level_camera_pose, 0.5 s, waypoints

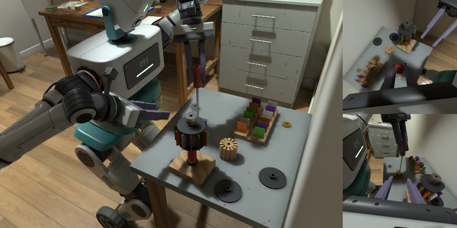R -71 468 620, 59 55 59, 70 0 -71, 50. L 55 434 741, 6 88 -47, -99 0 -12, 27. Base. Camera 652, -4 61 79, 100 7 0
R482617405559555559570500429050 L514609435506588453401500488027 B500500500

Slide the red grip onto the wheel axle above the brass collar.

L514631435505590458401500488000
